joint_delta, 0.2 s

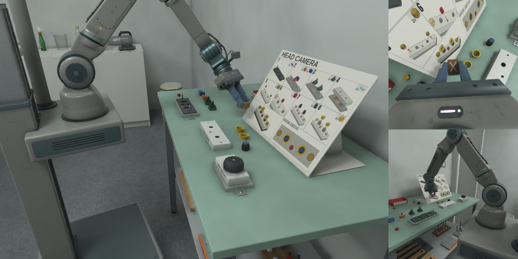R joints 5 35 -5 110 -76 35 -57, 597 -212 99, 27 -63 -73, -92 -40 1, 27. Torso joints 485. Base. Camera 32 -1015 444, 37 82 -43, 91 -42 -2

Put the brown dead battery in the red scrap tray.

R472499533492470485477473 B500500500
